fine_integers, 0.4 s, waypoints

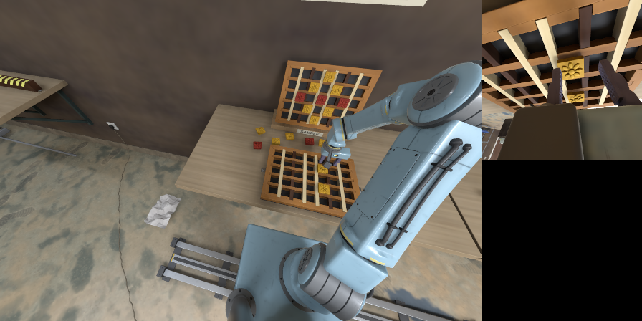R 514 -56 66, -1 -1 -100, 0 -100 1, 51. Base. Camera 10 202 656, 57 14 -81, 24 -97 0
51422,-5607,6604,31314,42,-132,5091,0,0,0

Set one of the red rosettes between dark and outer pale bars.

64305,-13026,5203,31347,213,-35,5092,-2,-11,0
